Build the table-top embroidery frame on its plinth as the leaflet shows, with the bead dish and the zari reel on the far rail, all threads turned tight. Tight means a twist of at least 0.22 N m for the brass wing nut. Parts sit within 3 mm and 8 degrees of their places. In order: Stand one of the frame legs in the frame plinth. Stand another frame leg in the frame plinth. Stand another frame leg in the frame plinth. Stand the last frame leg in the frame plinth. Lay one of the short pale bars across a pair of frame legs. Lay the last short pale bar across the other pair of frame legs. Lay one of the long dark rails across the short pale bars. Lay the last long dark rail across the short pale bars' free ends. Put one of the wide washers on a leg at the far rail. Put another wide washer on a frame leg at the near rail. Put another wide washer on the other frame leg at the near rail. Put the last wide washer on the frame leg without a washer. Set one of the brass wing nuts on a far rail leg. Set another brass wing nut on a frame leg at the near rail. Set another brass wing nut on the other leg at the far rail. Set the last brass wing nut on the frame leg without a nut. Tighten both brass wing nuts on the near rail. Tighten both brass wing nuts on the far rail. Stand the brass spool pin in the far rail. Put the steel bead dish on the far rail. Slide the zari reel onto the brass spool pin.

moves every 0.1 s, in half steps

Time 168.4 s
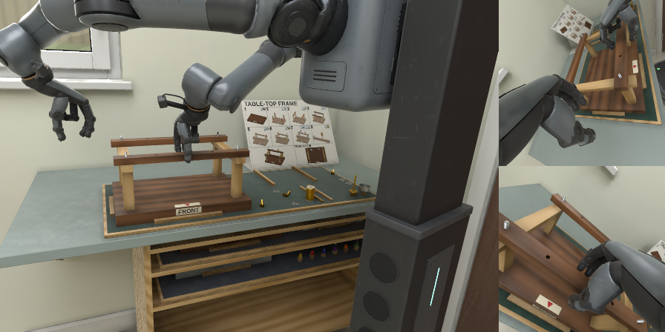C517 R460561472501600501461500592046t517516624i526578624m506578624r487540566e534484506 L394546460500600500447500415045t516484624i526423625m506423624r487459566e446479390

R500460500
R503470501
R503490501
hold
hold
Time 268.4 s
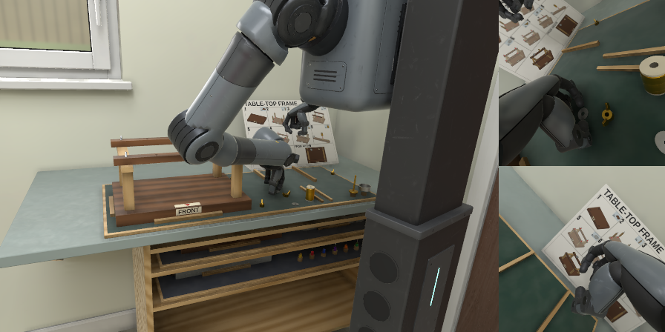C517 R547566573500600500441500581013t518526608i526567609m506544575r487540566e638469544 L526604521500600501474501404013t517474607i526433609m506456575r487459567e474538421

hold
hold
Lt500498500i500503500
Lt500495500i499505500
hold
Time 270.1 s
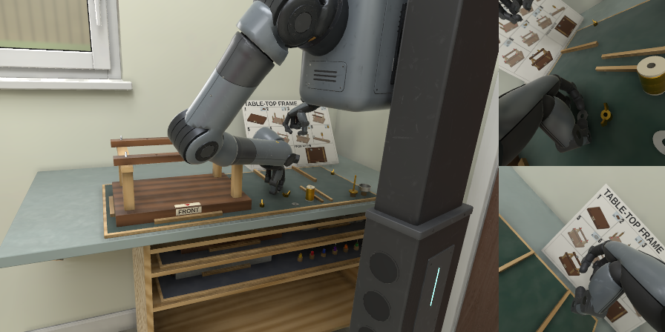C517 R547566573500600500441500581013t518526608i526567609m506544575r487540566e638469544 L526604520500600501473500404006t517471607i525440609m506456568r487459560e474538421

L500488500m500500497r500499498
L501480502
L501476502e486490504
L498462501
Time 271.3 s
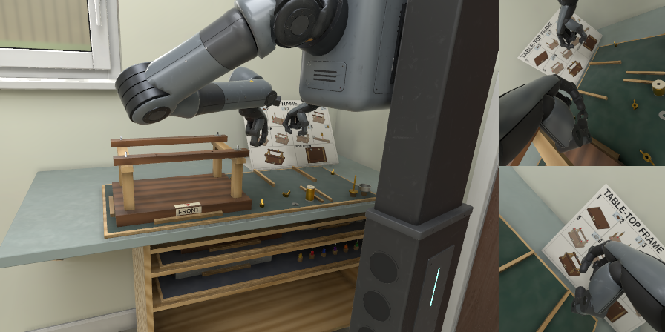C517 R547566573500600500441500581013t518526608i526567609m506544575r487540566e638469544 L509562510500600501473501404007t517471607i525440609m506456566r487458558e453517410

L405428445
L425450456
L448470470e492446451
L460480478498502501500e522522454
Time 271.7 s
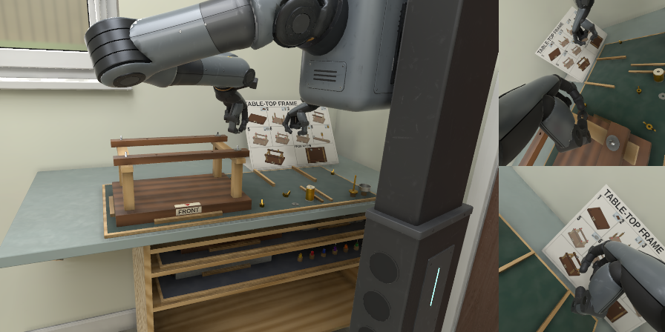C517 R547566573500600500441500581013t518526608i526567609m506544575r487540566e638469544 L492550500500600501473501404007t517471608i525440609m506455565r486457558e448499395

L461482480e550584453
L456482473e564600456
L431476460498498501500e554562449
L404470443e535504433
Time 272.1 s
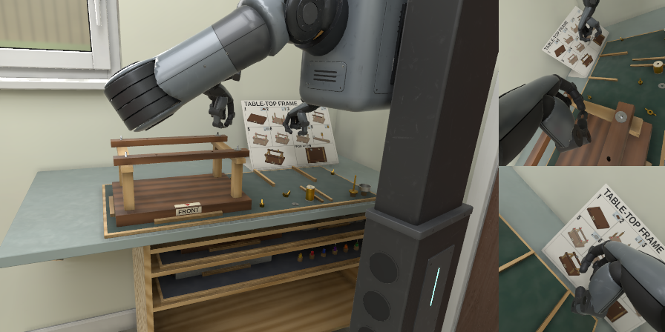C517 R547566573500600500441500581013t518526608i526567609m506544575r487540566e638469544 L480545493500600500473501404007t517471608i525440609m506455565r486457558e459515385

L387472433e519464427
L384478432e518458434
L382484432e521470448
L382490431e522482460
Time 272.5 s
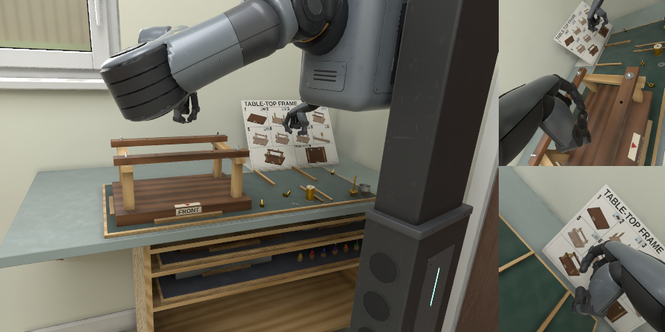C517 R547566573500600500441500581013t518526608i526567609m506544575r487540566e638469544 L456541478500600501473501404007t517471608i525440609m506455565r486457558e464508371

L383502430496500502500e517492473
L384512432
L390528436
L404544443
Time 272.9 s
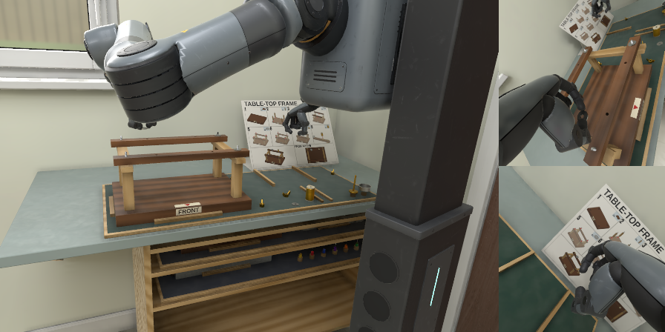C517 R547566573500600500441500581013t518526608i526567609m506544575r487540566e638469544 L432544464499600500473500404007t517471608i525440609m506455565r486457558e467508366

L432554457
L461554475
L485538489
hold
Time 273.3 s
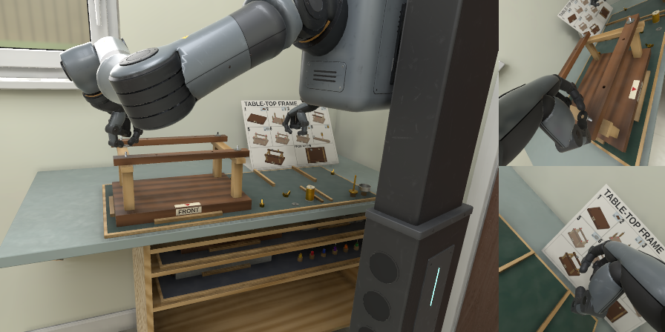C517 R547566573500600500441500581013t518526608i526567609m506544575r487540566e638469544 L424554460499600499473499404007t517471608i525440609m506455565r486457558e468510367

hold
hold
L500500500
hold
L500504500
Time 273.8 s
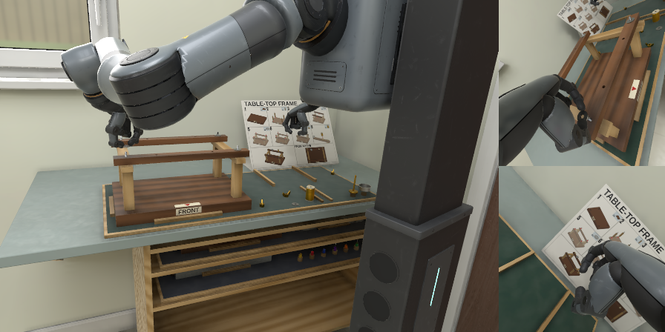C517 R547566573500600500441500581013t518526608i526567609m506544575r487540566e638469544 L424554460499600499473499404007t517471608i525440609m506455565r486457558e468510366

L501514502503500501500
L503522501504500500500
L502520499
L500514500
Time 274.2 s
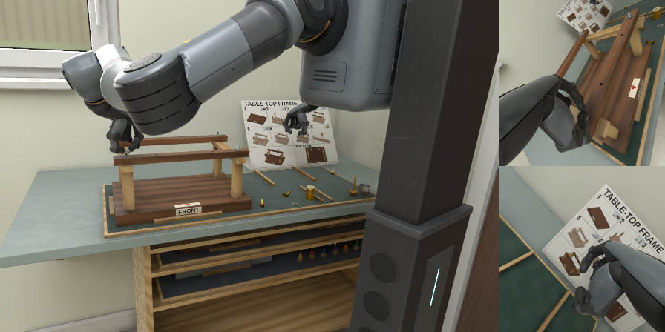C517 R547566573500600500441500581013t518526608i526567609m506544575r487540566e638469544 L425558460499600501473501404007t517471608i525440609m506455565r486457558e469512366

L500508500
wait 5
L502500499
hold
hold
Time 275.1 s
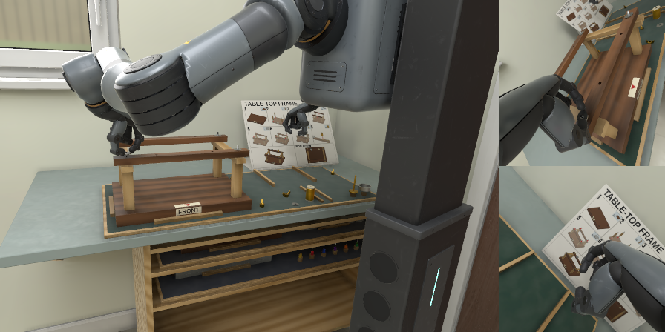C517 R547566573500600500441500581013t518526608i526567609m506544575r487540566e638469544 L425558460499600501473501404007t517471608i525440609m506455565r486457558e470512366

L500506500
L500512500
L500510500
hold
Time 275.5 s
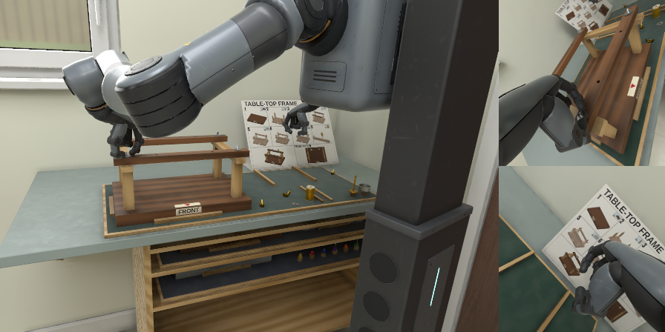C517 R547566573500600500441500581013t518526608i526567609m506544575r487540566e638469544 L425560460499600501473501404007t517471608i525440609m506455565r486457558e470513367

hold
Lt501497499i500503499
Lt500499500i500501500
Lt500501500i500499500
Lt500502500i500498500
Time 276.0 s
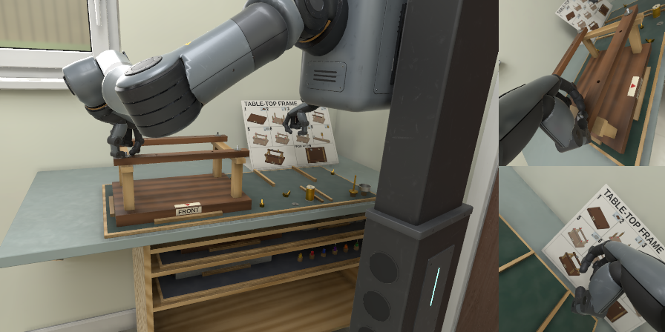C517 R547566573500600500441500581013t518526608i526567609m506544575r487540566e638469544 L425560460499600501473501404007t517471608i525440609m506455565r486457558e470513367

Lt500503500i500497500
Lt500505500i501493500m500501504r500501504
Lt500502500m500501507r500502506
Lm500501507r500502507
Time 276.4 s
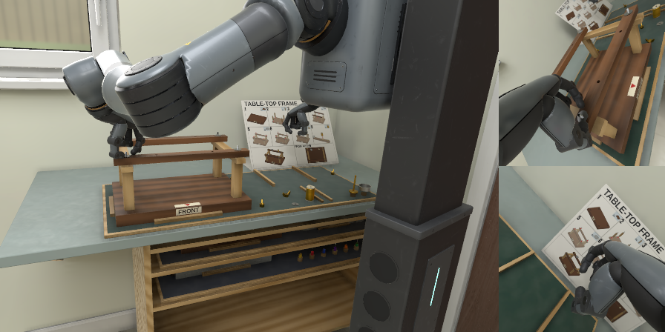C517 R547566573500600500441500581013t518526608i526567609m506544575r487540566e638469544 L425560460499600501473501404014t517475608i526434609m506456569r487459561e470513367

Lm500500505
Lm500500503r500500503
Lm500500502
Lr500500501
hold
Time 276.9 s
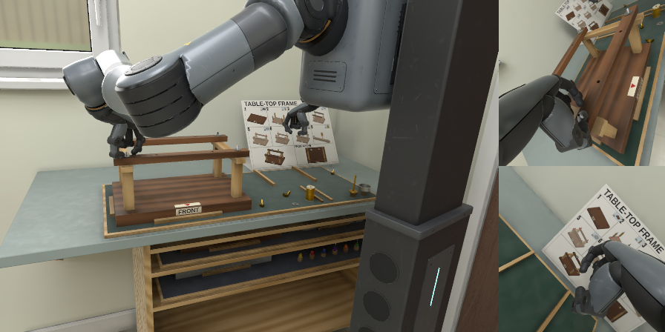C517 R547566573500600500441500581013t518526608i526567609m506544575r487540566e638469544 L425560460499600501473501404014t517475608i526433609m506456574r487460566e470513367

L501496502
L505472502
L513446505500504500500
L548442517500516500500
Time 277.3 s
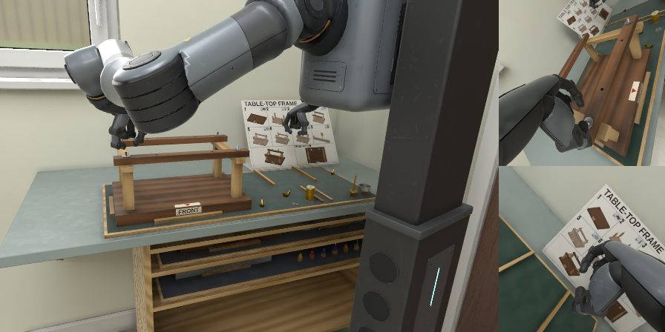C517 R547566573500600500441500581013t518526608i526567609m506544575r487540566e638469544 L427553461498600501470501404014t517475608i526433609m506456574r487460567e469511366

L586452529500528500500
L611470538499534498500
L622486542499536498500
L624496541499536498500
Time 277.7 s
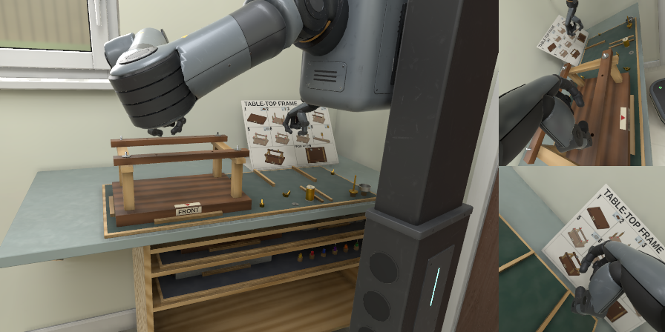C517 R547566573500600500441500581013t518526608i526567609m506544575r487540566e638469544 L452547469499600501447500415014t517475608i526433609m506456574r487460567e468510367

L624502541501534497500e483500520
L624508541501532497500
L626514542502534499500
L626518540502534499500
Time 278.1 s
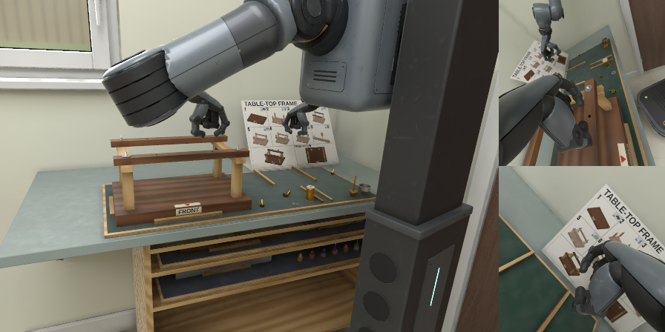C517 R547566573500600500441500581013t518526608i526567609m506544575r487540566e638469544 L478550477499600501428500431014t517475608i526433609m506456574r487460567e463511373

L624520541501534497500
L624526541501534497500
L622530542502534499500
L624536541500534500500
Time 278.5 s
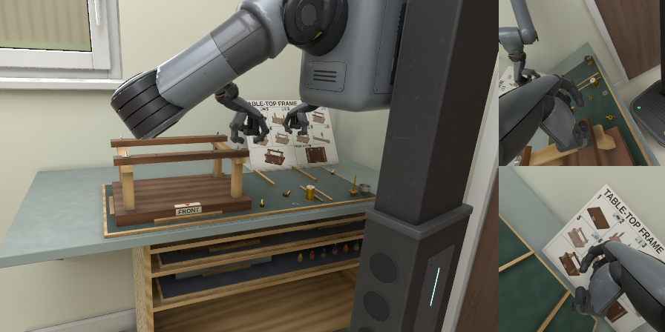C517 R547566573500600500441500581013t518526608i526567609m506544575r487540566e638469544 L504556486500600501413500451014t517475608i526433609m506456574r487460567e460519389

L620542538500534500500e517560597
L618550537502536499500e529558594
L613558537502536499500
L605570532502536499500
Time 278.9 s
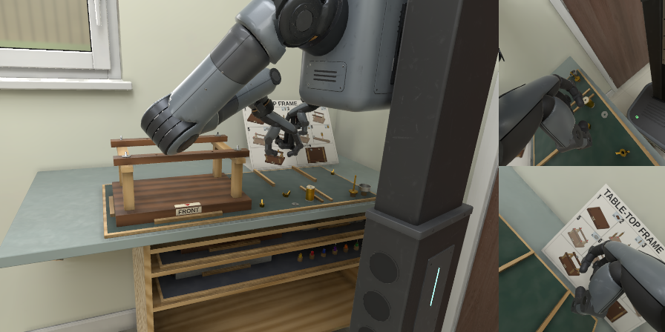C517 R547566573500600500441500581013t518526608i526567609m506544575r487540566e638469544 L529567494500600500403500476014t517475608i526433609m506456574r487460567e465531410

L592584528502536499500
L569602519502532499500
L541610509502528499500
L510602498502520499500
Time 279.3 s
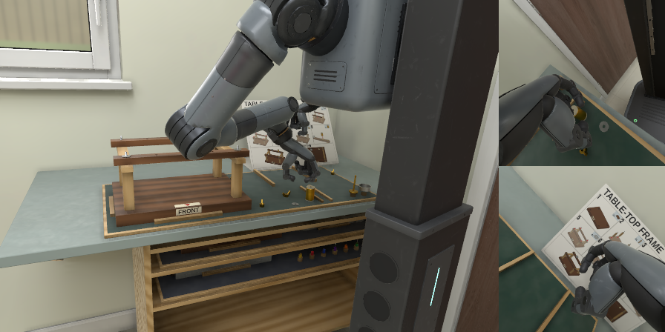C517 R547566573500600500441500581013t518526608i526567609m506544575r487540566e638469544 L542588498500600500400500498014t517475608i526433609m506456574r487460567e472537423

L488580492502510499500
L485546491
L492516497500500500500
hold
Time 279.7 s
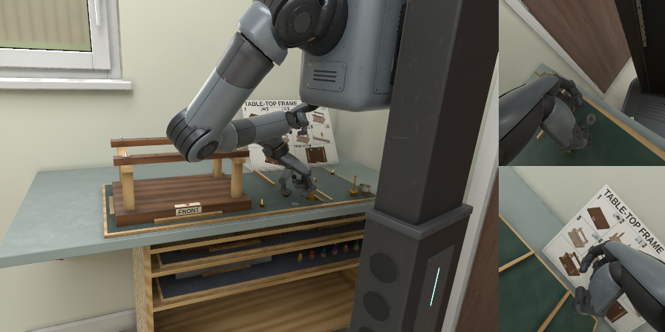C517 R547566573500600500441500581013t518526608i526567609m506544575r487540566e638469544 L540597496500600501400500501014t517475608i526433609m506456574r487460567e474538423

hold
L500516500
L499534498499500498500
L499536498
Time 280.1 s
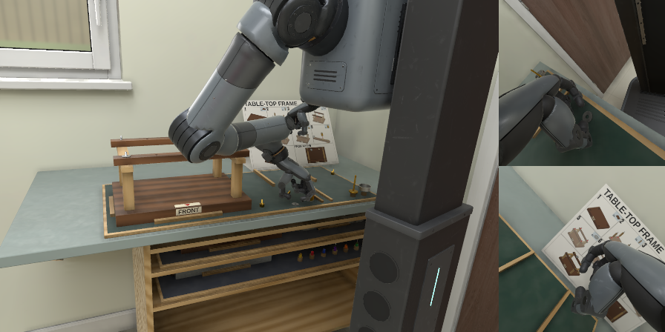C517 R547566573500600500441500581013t518526608i526567609m506544575r487540566e638469544 L540601496500600500400500501014t517475608i526433609m506456574r487460567e474538423

L500528500
L500516500
hold
hold
Lt500495500i499505500
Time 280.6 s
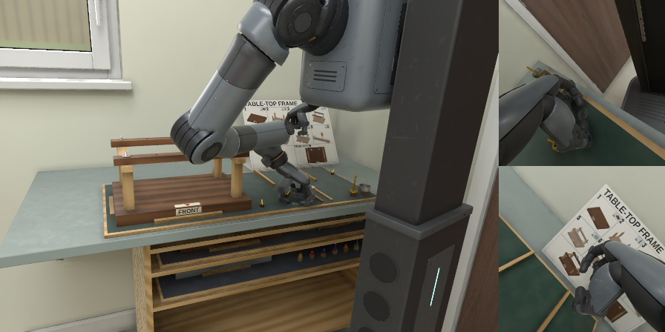C517 R547566573500600500441500581013t518526608i526567609m506544575r487540566e638469544 L540604496501600500400501501014t517474608i526433609m506456574r487460567e475539423

hold
Li499505500
Li499505500
Li499505500
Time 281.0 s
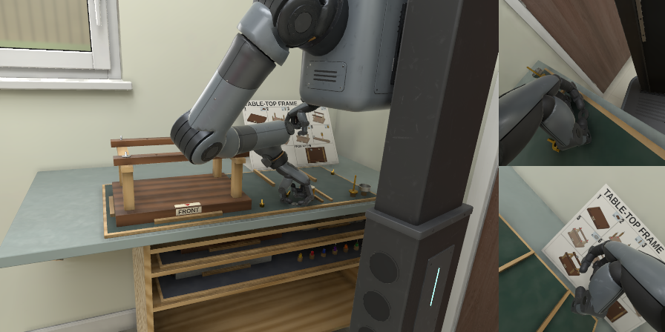C517 R547566573500600500441500581013t518526608i526567609m506544575r487540566e638469544 L540604496501600500400501501006t517470608i525438609m506456574r487460567e475539423

Lt500498500i499505500
Lt501501499i500502499
Lt501498498i500503497m500500498r500500498
Lm500500497r500500497
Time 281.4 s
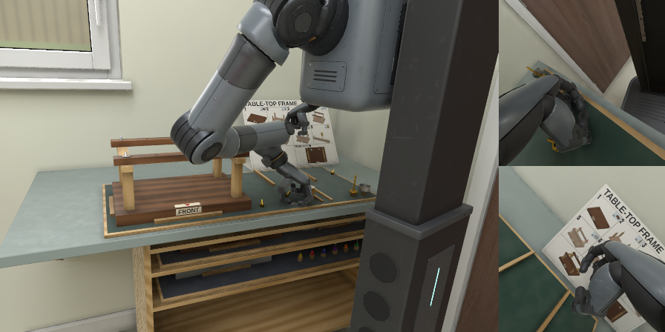C517 R547566573500600500441500581013t518526608i526567609m506544575r487540566e638469544 L540604496501600500400501501006t517471607i525440609m506456573r487460565e475539423

Lt501496499i500504499m500500497r500500497
Lt500496499m500500497r500500497
Lm500500497r500500497
Li500504498m500500497r500500497
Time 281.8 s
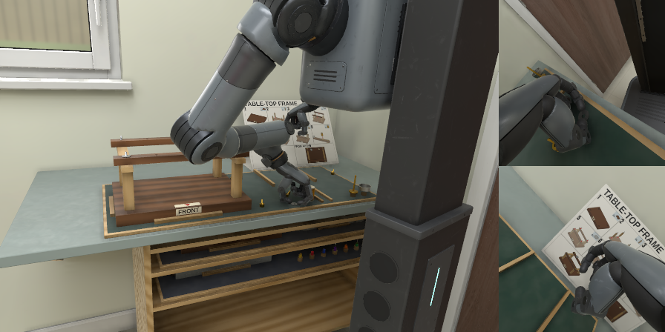C517 R547566573500600500441500581013t518526608i526567609m506544575r487540566e638469544 L540604496501600500400501501006t517471608i525440609m506456569r487460561e475539423

L500498500
L500492500m500500497r500499498
L500484500
L500480500
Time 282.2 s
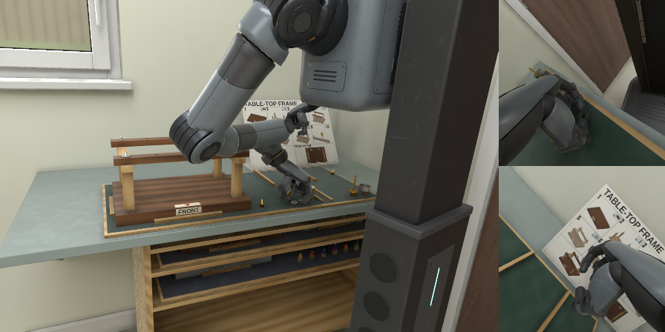C517 R547566573500600500441500581013t518526608i526567609m506544575r487540566e638469544 L539602496501600500400501501006t516471608i525440609m506456566r487459559e475538423

L505472502m500499499r500499499
L511458506
L507434512500498500500e496496506
L497410519500492500500
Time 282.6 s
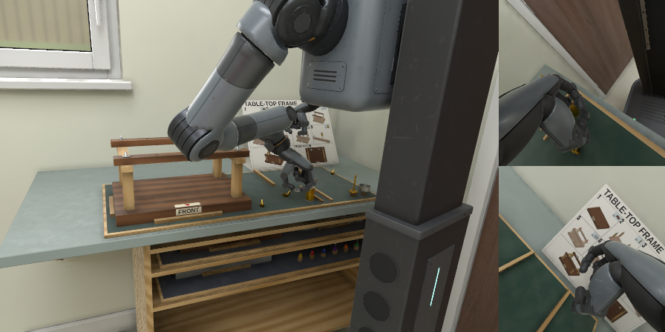C517 R547566573500600500441500581013t518526608i526567609m506544575r487540566e638469544 L541590498501600501400501499006t516471608i525440609m506455565r487458558e474538424

L474398520500486500500
L442400518500484500500
L417410515500482500500
L397420513500480500500
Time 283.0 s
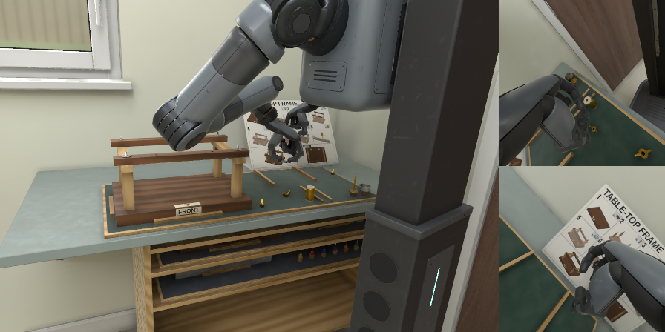C517 R547566573500600500441500581013t518526608i526567609m506544575r487540566e638469544 L527570502500600502401501487006t516471608i525441609m506455565r487458558e467532422

L387432511497480499500
L384442508497480499500
L379452508500482500500
L376458505500482500500
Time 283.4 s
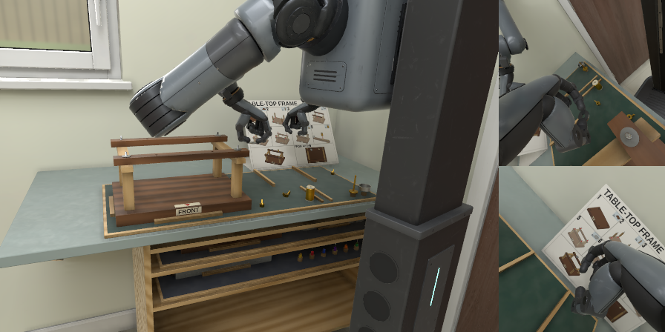C517 R547566573500600500441500581013t518526608i526567609m506544575r487540566e638469544 L502557504501600502404501473006t516471608i525441609m506455565r487458558e458524415

L373460504498480501500
L373464504498482501500
L372468504500482500500e483474485
L372474504500482500500
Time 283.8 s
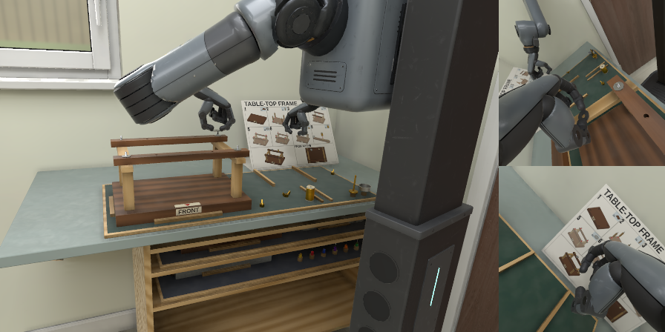C517 R547566573500600500441500581013t518526608i526567609m506544575r487540566e638469544 L475550504501600502409502460006t516471608i525441609m506455565r487458558e453517410

L371478503498482501500
L368480501499482503500
L368484501499480503500
L370488501500480500500
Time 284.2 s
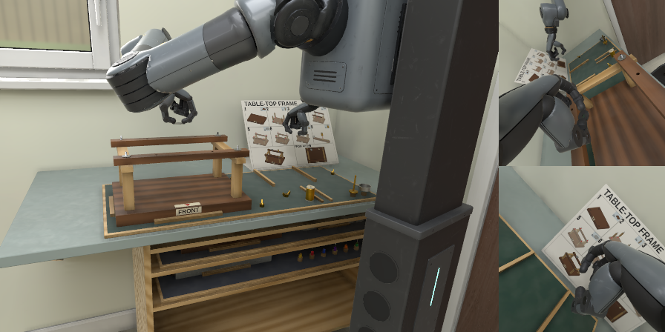C517 R547566573500600500441500581013t518526608i526567609m506544575r487540566e638469544 L447546505501600501415501447006t516471608i525441609m506455565r487458558e450511410

L370492501500482500500
L370498501501482502500
L374508501499480503500
L381518500499480503500
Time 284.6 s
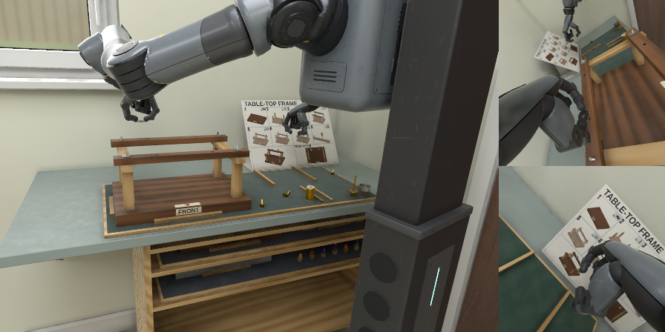C517 R547566573500600500441500581013t518526608i526567609m506544575r487540566e638469544 L419546505501600501424502436006t516471608i525441609m506455565r487458558e448507418

L404528499499484503500
L436538499501488502500
L467534499
L489518500
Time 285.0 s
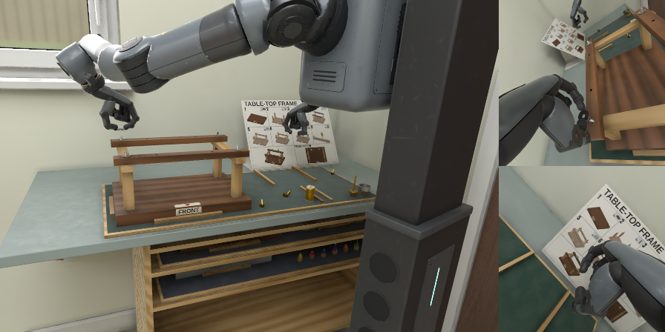C517 R547566573500600500441500581013t518526608i526567609m506544575r487540566e638469544 L407553505502600502428502430006t516471608i525441609m506455565r487458558e448504427

hold
L500500500499500503500
L500500500
L500506500499498503500
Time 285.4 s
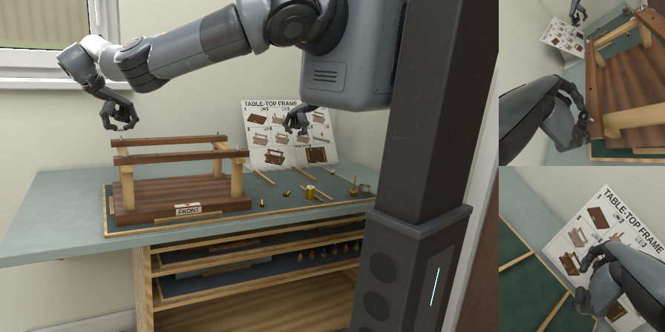C517 R547566573500600500441500581013t518526608i526567609m506544575r487540566e638469544 L407553505500600501428501430006t516471608i525441609m506455565r487458558e448504427

L502518499
L503524497499500503500
L502522499
L500514500
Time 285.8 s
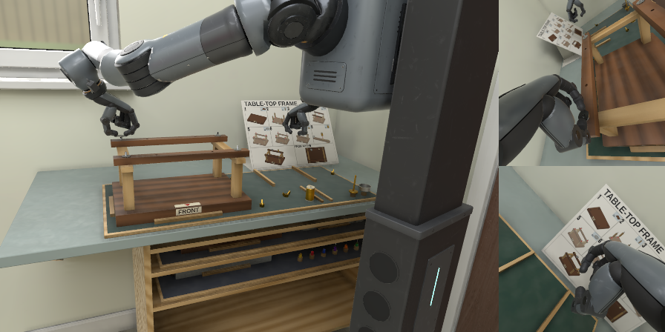C517 R547566573500600500441500581013t518526608i526567609m506544575r487540566e638469544 L407558504499600501429500430006t516471608i525441609m506455565r487458558e449506427

hold
hold
hold
L500508500
L500514500
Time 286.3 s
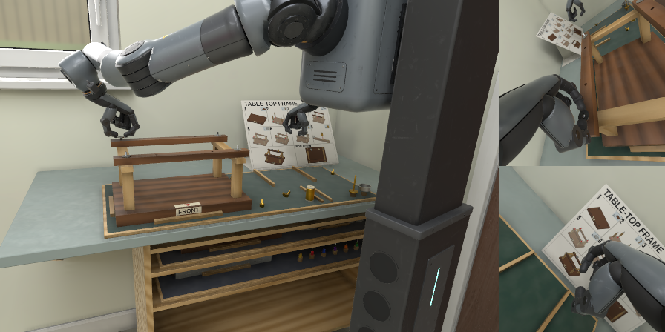C517 R547566573500600500441500581013t518526608i526567609m506544575r487540566e638469544 L407559504499600501429500430006t516471608i525441609m506455565r487458558e449506427

Lt502496499
hold
hold
hold
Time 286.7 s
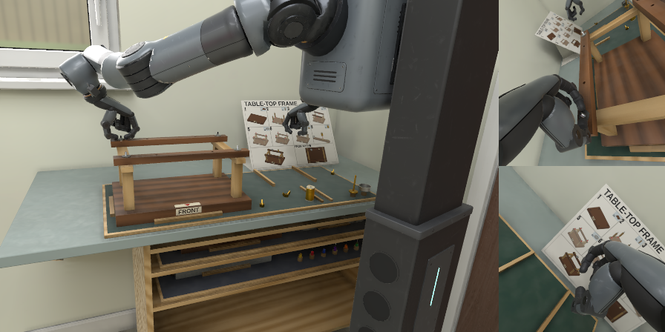C517 R547566573500600500441500581013t518526608i526567609m506544575r487540566e638469544 L407560504499600501429500430007t517471608i525441609m506455565r487458558e449507427

L502500499t501498499i500502499
Lt499500500i500501500
L500500500t500501500i500499500
Lt500502500i500498500
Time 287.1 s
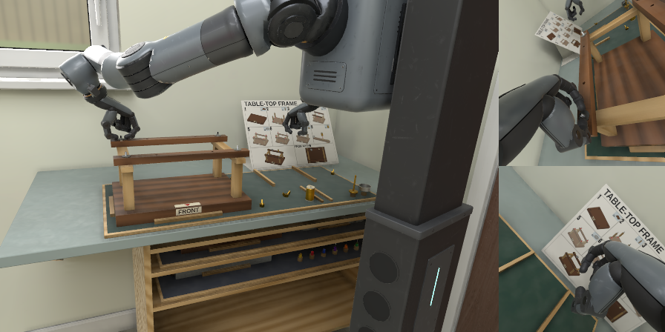C517 R547566573500600500441500581013t518526608i526567609m506544575r487540566e638469544 L407560504499600501429500430007t517471608i525441609m506455565r487458558e449507427

Lt500503500i500496500
Lt500504500i501493500m500501504r500501504
Lt500502500m500500506r500501505
Lm500500506r500501505
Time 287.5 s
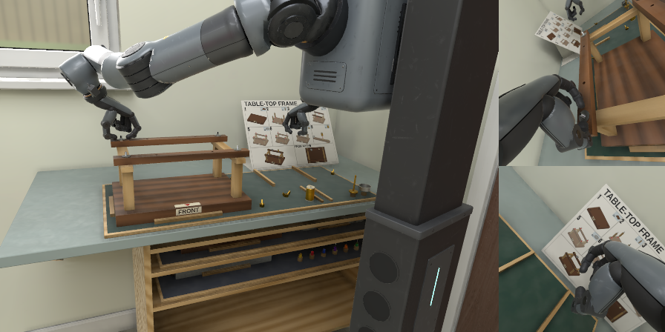C517 R547566573500600500441500581013t518526608i526567609m506544575r487540566e638469544 L407560504499600501429500430014t517475608i526434609m506456569r487459562e449507427

Lm500500505r500501504
Lr500501503
Lm500500502
Lr500500501
Lm500500501r500500501
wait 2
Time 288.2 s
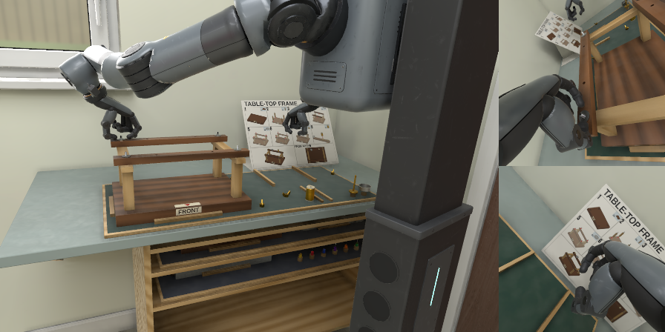C517 R547566573500600500441500581013t518526608i526567609m506544575r487540566e638469544 L407560504499600501429500430014t517475608i526433609m506456575r487460567e449507427

R496484480503502501500 L502478499
R492472456503506501500e501486497 L505456496500498500500
R487478423503510501500 L520444476500492500500
R481494399503512501500 L540448455499484498500e495502402
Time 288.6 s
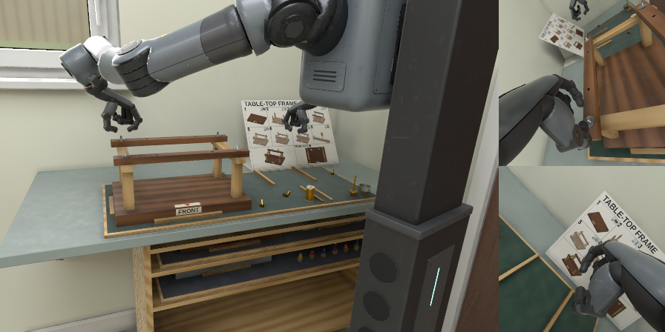C517 R546563567500600501444499583013t518526608i526567609m506544575r487540566e638468544 L408554504499600500430499429014t517475608i526433609m506456575r487460567e448506421

R478512381503512501500 L559462438501480497500
R478524377503512501500 L568476430501478497500
R478538381502512504500 L567490433499478498500
R479548387502512504500e418584522 L557496445499480498500
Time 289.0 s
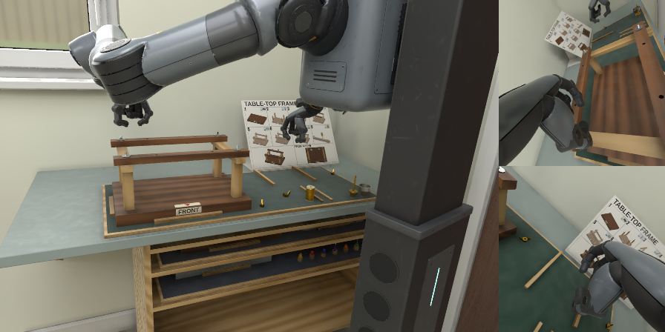C517 R541567539498600503452496588013t518526608i526567609m506544575r487540566e628479549 L422546489498600500443499418014t517475608i526433609m506456575r487460567e450506395

R480560391503512501500e408598513 L534500468
R481570399502512499500e409604499
R483584414502510499500e419604484
R486592430503508501500e436598471 L498502501499500498500
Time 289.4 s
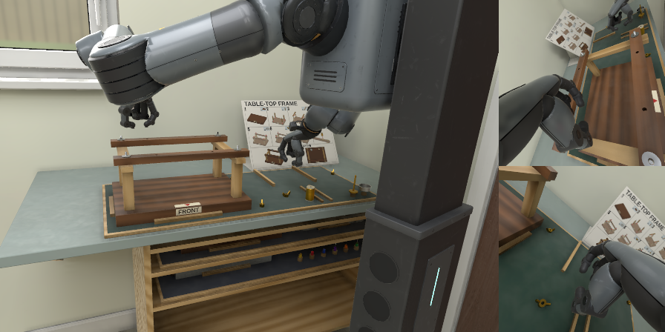C517 R537582518498600505460494592013t518526608i526567609m506544575r487540566e609501549 L426546485499600500446500416014t517475608i526433609m506456575r487460567e452506388

R491586454501506502500e459576470
R498572475e475550476
R501542491
R501514497500500500500
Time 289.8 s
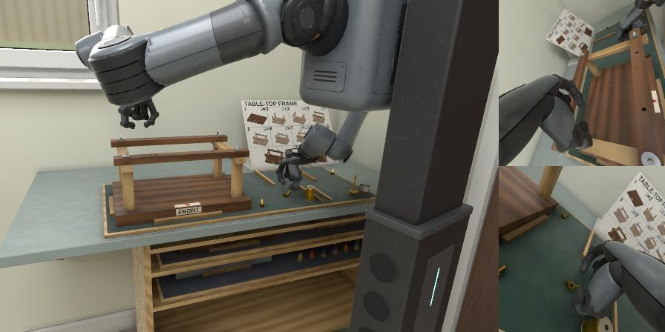C517 R536597511498600506463494593013t518526608i526567609m506544575r487540566e603513544 L426546484500600500446500416014t517475608i526433609m506456575r487460567e452506388

hold
hold
R498518501
R496536502
